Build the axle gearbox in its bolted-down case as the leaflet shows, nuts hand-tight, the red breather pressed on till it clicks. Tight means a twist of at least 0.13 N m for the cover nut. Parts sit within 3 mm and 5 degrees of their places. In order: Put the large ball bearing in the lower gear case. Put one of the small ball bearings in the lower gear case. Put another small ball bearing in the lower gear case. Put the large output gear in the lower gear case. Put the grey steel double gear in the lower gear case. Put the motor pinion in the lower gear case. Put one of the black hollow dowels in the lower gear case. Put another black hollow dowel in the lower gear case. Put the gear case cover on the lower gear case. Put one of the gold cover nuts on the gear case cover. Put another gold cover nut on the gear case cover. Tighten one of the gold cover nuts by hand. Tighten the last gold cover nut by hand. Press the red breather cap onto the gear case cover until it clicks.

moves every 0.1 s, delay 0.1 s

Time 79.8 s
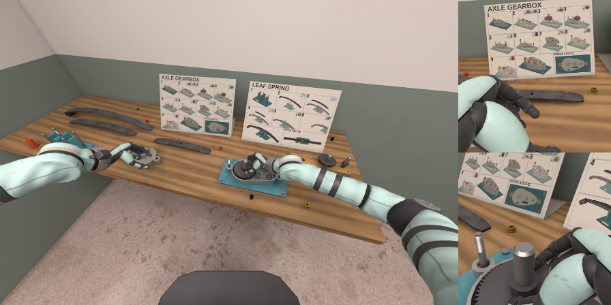C546 R518631351433574504501496600024t514514605i513565605m505537558e601587276 L431598334563577510515500401025t513487604i513435606m505464562e363554248 E500541

Rm500499503
R505494499t500502500i500499500m500500502
R513485499500501500500t500511498i501490498
R527478500500505499500t500503500i500498500
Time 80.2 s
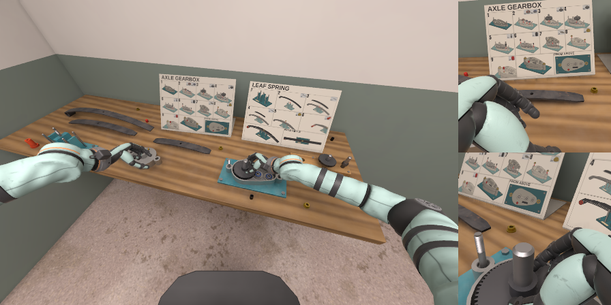C546 R520629351433574504501496600021t513516605i513563605m505537562e603585275 L431598334563577510515500401025t513487604i513435606m505464562e363554248 E500541

R542476501499510499500t500509498i500492498e525483486
R554479502499514499500t499497501i499502501e527482481
R561484504499515499500e526482479
R564488505499516499500t500496501e524482478
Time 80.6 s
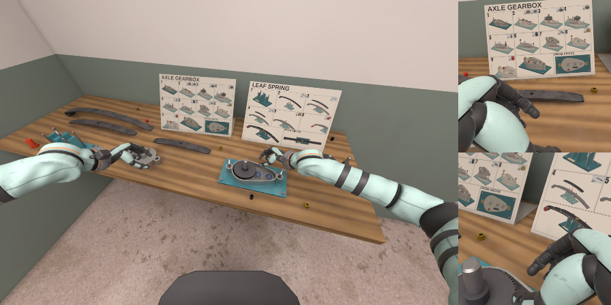C546 R539620352436575514517497598013t513521604i513558605m505537562e614577267 L431598335563577510515500401025t513487604i513435606m505464562e363554248 E500541

R565490504499516499500
R565492503499516499500
R565495502499516498500
R565497501499516498500
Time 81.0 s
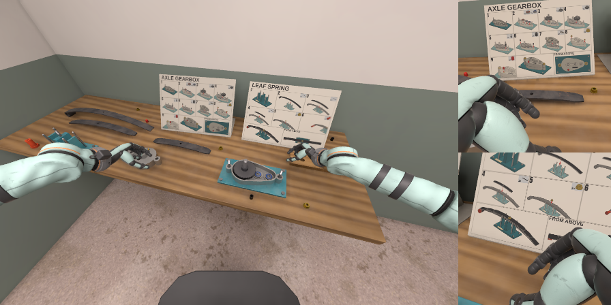C546 R568617354442576528541498591017t513519605i513560606m505537562e623569256 L431598335563577510515500401025t513487604i513435606m505464562e363554248 E500541

R565498500499516499500
R565500500499516499500
R564502500499516499500e506488491
R558505500499514499500e504492494
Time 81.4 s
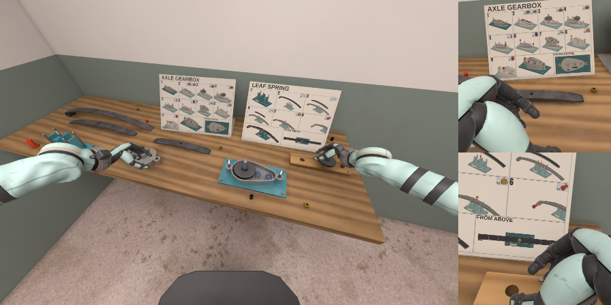C546 R598617354451578539561499579017t513519605i513560606m505537562e627563249 L431598335563577510515500401025t513487604i513435606m505464562e363554248 E500541

R547507500499512499500
R531506500499509499500
R513502499
hold
